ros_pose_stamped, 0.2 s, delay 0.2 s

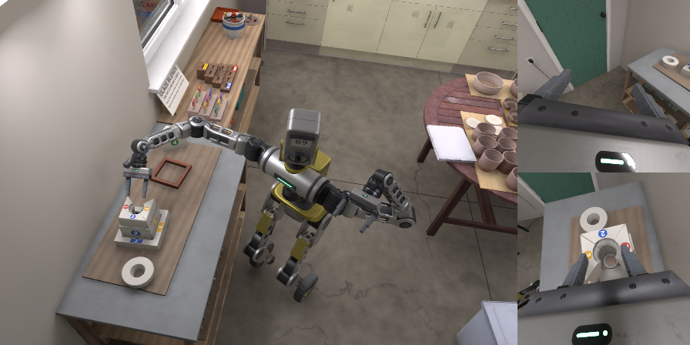R 544 -474 263, 59 39 -71, 56 -83 0, 60. L 183 335 462, 93 -4 -36, -14 -96 -25, 110. Base. Camera 1022 549 1613, -52 -40 -75, -64 76 4
right_pose: {position: {x: 0.5445, y: -0.4740, z: 0.2634}, orientation: {x: -0.884, y: -0.271, z: -0.365, w: 0.111}}
right_gripper: {position: 0.0595}
left_pose: {position: {x: 0.1835, y: 0.3346, z: 0.4623}, orientation: {x: -0.815, y: 0.131, z: -0.560, w: 0.065}}
left_gripper: {position: 0.1100}
base: {forward: 0.0000, left: 0.0000, turn_left: 0.000}

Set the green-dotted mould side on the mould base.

right_pose: {position: {x: 0.5447, y: -0.4741, z: 0.2631}, orientation: {x: -0.884, y: -0.271, z: -0.365, w: 0.111}}
left_pose: {position: {x: 0.1832, y: 0.3347, z: 0.4625}, orientation: {x: -0.815, y: 0.131, z: -0.560, w: 0.065}}
base: {forward: 0.0000, left: 0.0000, turn_left: -0.043}
